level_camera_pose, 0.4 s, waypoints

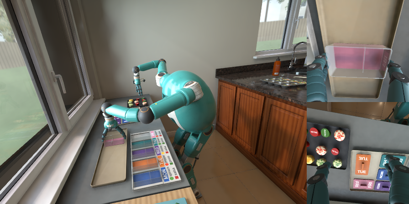R -192 419 1486, 0 100 0, 35 0 -94, 126, tips 0 -75 146, 12 74 147, -12 74 147. L -330 567 893, 1 100 2, -99 1 -14, 126, tips 0 77 144, 12 -76 146, -12 -75 146. Base. Camera 604, -3 34 94, 100 9 0
R452605621500600500535500406126t500500500i500500500m500500500 L417642473501600502401501486126t500500500i500500500m500500500 B500500500

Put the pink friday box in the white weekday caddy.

L417635473500600502401501486120t500490504i500509503m500509503
